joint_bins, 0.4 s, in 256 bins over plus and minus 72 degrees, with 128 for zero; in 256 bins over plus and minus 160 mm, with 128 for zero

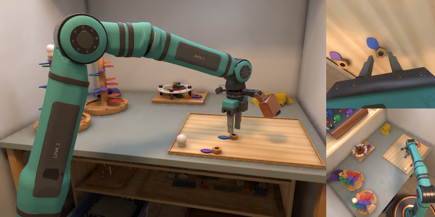R joints 50 15 95 0 70 71, 527 -560 53, 0 0 -100, 85 -52 0, 42. Base. Camera -456 -512 456, 93 22 -31, 21 -98 -4

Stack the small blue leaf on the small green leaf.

128 129 130 128 125 128 97 128 128 128
